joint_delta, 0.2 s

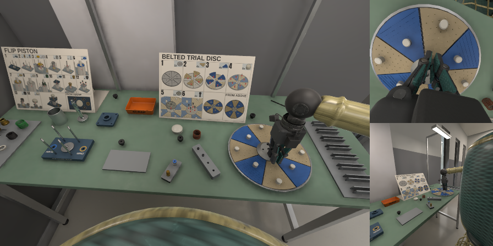R joints 97 56 80 127 -83 -89 -124, 551 -201 56, -13 -3 -99, -25 97 0, 8. Torso joints 600. Base. Head 17 47. Camera 126 22 599, 66 20 -73, 29 -96 0

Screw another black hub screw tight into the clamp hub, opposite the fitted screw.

R492507503499506531750492 T505 B500500500 E500500
